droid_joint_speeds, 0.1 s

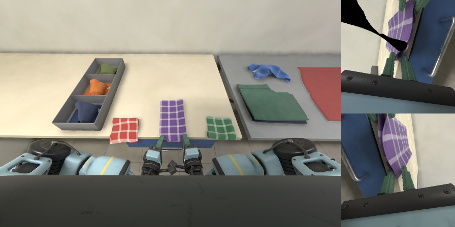R joints 71 27 -115 115 -38 -93 20, 414 -67 808, 96 14 -25, 25 0 97, 18. L joints 70 26 -115 115 -41 -89 19, 403 42 809, 94 -23 -24, -24 1 -97, 16. Torso joints 448. Base. Head 0 54. Camera 163 0 1352, 59 0 -81, 0 -100 0

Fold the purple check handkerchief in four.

[-0.02, -0.01, -0.01, -0.02, -0.02, 0.00, 0.01, 0.84, -0.03, -0.02, -0.02, -0.05, -0.07, -0.01, 0.03, 0.85, 0.000, 0.000, 0.000, 0.00, 0.00, 0.00]
